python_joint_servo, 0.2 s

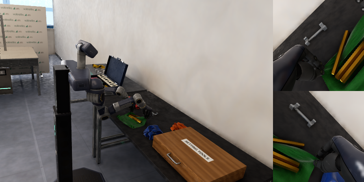R joints -49 42 55 91 -19 -78 -27, 570 -91 917, 5 0 -100, 97 24 4, 0, tips 14 41 125, 20 51 126, 4 50 125, -13 47 122, -27 48 109. L joints 39 49 -83 100 18 -77 53, 527 105 892, 5 0 -100, -100 2 -5, 0, tips 15 -39 126, 22 -51 126, 5 -50 125, -13 -47 122, -27 -49 109. Torso joints 597. Base. Camera -312 -1577 1799, 43 83 -35, 90 -43 8
right.servo_j([-0.856, 0.733, 0.966, 1.591, -0.333, -1.353, -0.471])
right.gripper.move(0.000)
right.move_thumb(0.014, 0.041, 0.125)
right.move_index(0.020, 0.051, 0.126)
right.move_middle(0.004, 0.050, 0.125)
right.move_ring(-0.013, 0.047, 0.122)
right.move_little(-0.027, 0.048, 0.109)
left.servo_j([0.678, 0.849, -1.441, 1.749, 0.310, -1.352, 0.925])
left.gripper.move(0.000)
left.move_thumb(0.015, -0.039, 0.126)
left.move_index(0.022, -0.051, 0.126)
left.move_middle(0.005, -0.050, 0.125)
left.move_ring(-0.013, -0.047, 0.122)
left.move_little(-0.027, -0.049, 0.109)
torso.move(0.597)
base.move(0.000, 0.000, 0.000)

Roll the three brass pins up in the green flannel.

right.servo_j([-0.826, 0.753, 0.961, 1.533, -0.353, -1.365, -0.470])
right.move_thumb(0.018, 0.063, 0.115)
right.move_index(0.020, 0.037, 0.120)
right.move_middle(0.005, 0.046, 0.123)
right.move_ring(-0.013, 0.048, 0.122)
right.move_little(-0.027, 0.049, 0.109)
left.servo_j([0.660, 0.860, -1.423, 1.716, 0.348, -1.356, 0.911])
left.move_thumb(0.017, -0.065, 0.115)
left.move_index(0.020, -0.037, 0.120)
left.move_middle(0.004, -0.045, 0.123)
left.move_little(-0.028, -0.049, 0.109)
